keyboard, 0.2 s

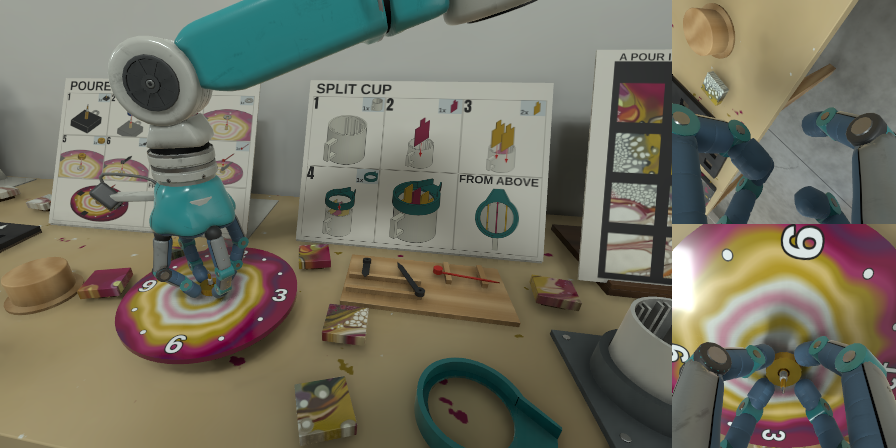R -148 232 310, 1 100 -1, 69 0 72, 25, tips 0 -18 122, 19 0 123, 0 20 123, -19 0 123. L -393 147 134, -20 86 46, 88 36 -30, 32, tips 0 26 122, 19 0 91, 0 -20 123, -19 0 91. Base. Head -34 27. Camera 1153, 0 45 89, 100 0 0

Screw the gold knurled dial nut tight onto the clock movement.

R> r2 q23 L> x1
